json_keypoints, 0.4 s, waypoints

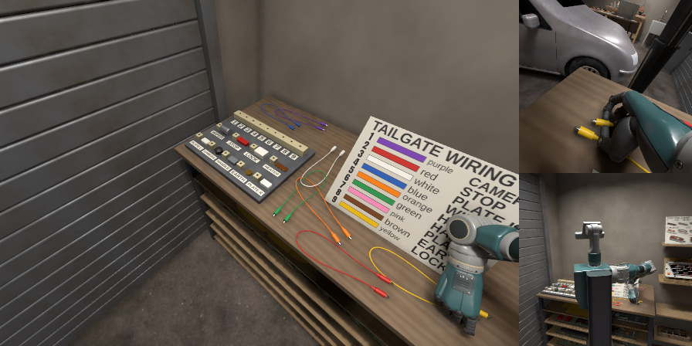R 344 -438 846, -16 -36 -92, -90 43 -1, 0, tips 17 34 106, 23 55 108, 6 44 65, -10 41 58, -21 40 53. Base. Head 13 47. Camera 130 13 1480, 66 15 -74, 22 -97 0
{"arm": {"points": [363.3, -395.1, 956.7, 353.2, -442.2, 846.3, 334.9, -433.6, 846.2], "thumb": [17.1, 34.3, 106.2], "index": [22.7, 55.4, 107.6], "middle": [6.5, 43.6, 65.4], "ring": [-9.7, 40.7, 58.1], "little": [-21.3, 40.0, 53.0]}, "base": [0.0, 0.0, 0.000], "head": [0.227, 0.826]}

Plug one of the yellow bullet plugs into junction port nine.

{"arm": {"points": [363.4, -395.1, 976.7, 353.1, -442.2, 866.3, 335.0, -433.6, 866.2], "thumb": [19.1, 51.4, 97.2], "index": [21.6, 40.5, 98.5], "middle": [6.5, 44.6, 63.4], "ring": [-9.8, 41.1, 57.5], "little": [-21.2, 40.8, 51.7]}, "base": [-0.1, -0.3, -0.001]}
